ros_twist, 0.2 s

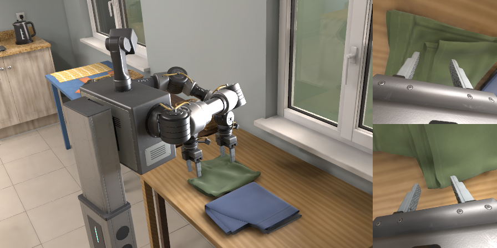R 350 -23 819, -2 -10 -99, -16 -98 10, 64. L 545 -57 822, -1 -8 -100, -17 -98 8, 64. Base. Camera -721 -1240 1836, 59 68 -43, 73 -68 -8

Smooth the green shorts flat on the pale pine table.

right_twist: {linear: {x: -0.001, y: 0.000, z: -0.059}, angular: {x: 0.04, y: -0.02, z: -0.05}}
right_gripper: {position: 0.064}
left_twist: {linear: {x: 0.002, y: -0.002, z: -0.054}, angular: {x: 0.02, y: -0.01, z: 0.00}}
left_gripper: {position: 0.064}
cmd_vel: {linear: {x: 0.000, y: 0.000}, angular: {z: 0.00}}
